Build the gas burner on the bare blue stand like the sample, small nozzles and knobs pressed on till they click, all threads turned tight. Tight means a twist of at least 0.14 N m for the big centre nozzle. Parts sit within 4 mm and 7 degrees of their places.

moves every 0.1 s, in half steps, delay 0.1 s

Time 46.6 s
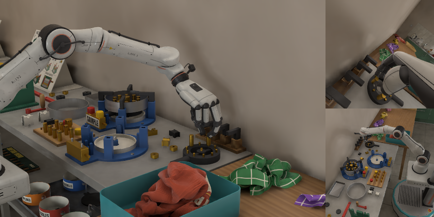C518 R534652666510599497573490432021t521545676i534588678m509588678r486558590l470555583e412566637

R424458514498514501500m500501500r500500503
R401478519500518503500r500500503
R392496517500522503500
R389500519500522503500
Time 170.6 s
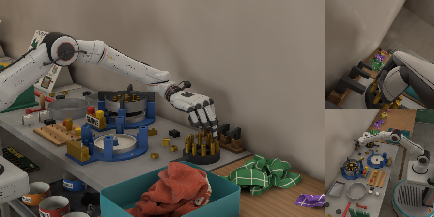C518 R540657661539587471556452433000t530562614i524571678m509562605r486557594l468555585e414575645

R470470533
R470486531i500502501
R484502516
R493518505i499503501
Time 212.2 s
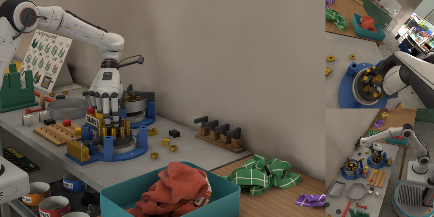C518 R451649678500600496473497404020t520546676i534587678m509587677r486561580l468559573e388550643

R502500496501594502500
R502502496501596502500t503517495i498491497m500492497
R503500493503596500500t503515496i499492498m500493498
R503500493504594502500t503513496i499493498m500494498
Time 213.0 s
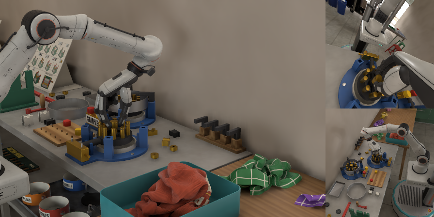C518 R451649677496600499402496482021t521545676i534588678m509588678r486561580l469559572e402555636

Rt500499500
Rt500498500i500502500m500502500
Rt500498500i500502500m500502500
Rt500496500i500504500m500504500
Rt500497500
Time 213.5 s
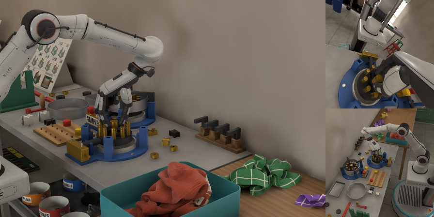C518 R451650677496600499402496483027t520543676i534591678m509591678r486561580l469559572e402555636

hold
Rt501499500r500500504l501498505
R499498498500498500500r500498505l500498505
R499496498500486500500i499501500r500497510l501498508
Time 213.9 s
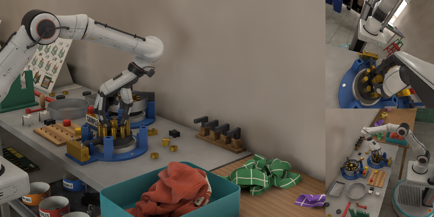C518 R451649677496600499402496482032t521540676i534593678m509594678r486560582l469558575e402555635

R497494500500468500500
R496496501499442498500t500499500r500501505l500500504
R497498502499420498500r500500503l500500502
R497498502499408498500r500500503l500500502
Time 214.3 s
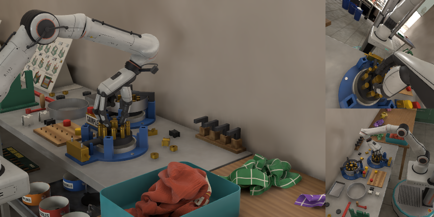C518 R451649677497600499412497452033t521539676i533594678m509594678r486558591l469556582e401555638

R496498501497404500500
R496498501496404498500r500499501l501499502
R496500501496404498500r500499501
R496498501499404498500
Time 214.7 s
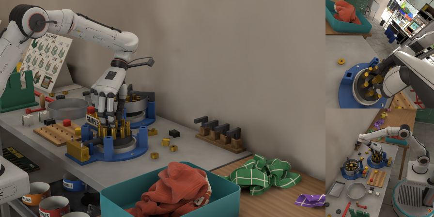C518 R451649678499600497474497404033t521539676i533594678m509594678r486557594l470555584e388549642

R497498500499406498500
R496496498499406498500
R496498498499404498500
R496496498500406497500
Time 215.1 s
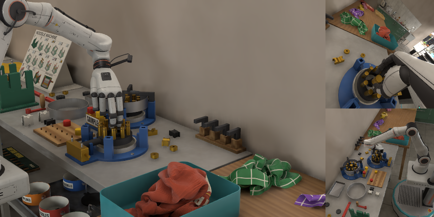C518 R451649678501600497544497410033t521539676i533594678m509594678r486557594l470555585e374539634

R496498498500406497500
R497496495500406497500
R497496495500406497500
R497498495500406497500
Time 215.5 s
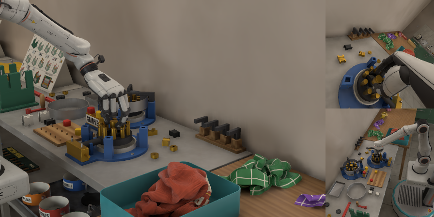C518 R451649677502600498592497460033t521539676i533594678m509594678r486557594l470555585e362532617

R497498495502410499500
R497496495503428498500
R498496497503450498500
R499498498502472499500
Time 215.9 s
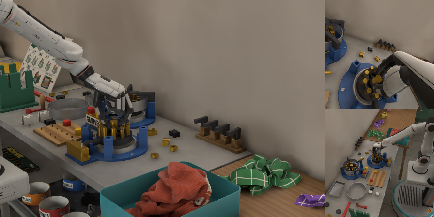C518 R450649677503600500599497513033t521539676i533594678m509594678r486557594l470555585e354530606

hold
hold
R499502498
R499504498
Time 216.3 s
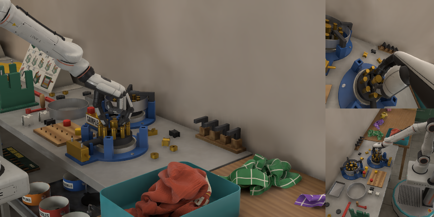C518 R450649677503600500598497518033t521539676i533594678m509594678r486557594l470555585e353530605

R499504498
hold
hold
Rt500501500i500497500m500497500
Rt500504500i500495500m500495500
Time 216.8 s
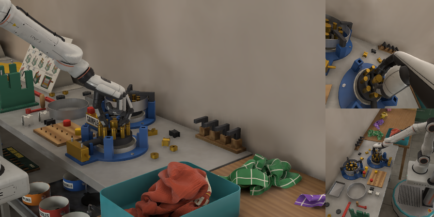C518 R450650677503600501598497517033t521539676i533594678m509594678r486557594l470555585e353530606

Ri500495500m500495500
Ri500496500
Rt500503501i500499500m500499500
Rt501509498i499494498m500495498r500500498l500500499
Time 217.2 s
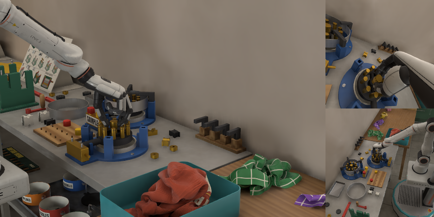C518 R450650677503600501598497517025t521543676i534589678m509589678r486557594l470555585e353530606

Rt503525492i498487496m499487495r500500496l501501497
Rt504532487i497482494m499483492r500500496l501501496
R499498498500502500500t503526490i498485495m499487494r500500496l501501496
R500498500500516500500t502523492m500487495r500500496l501501496
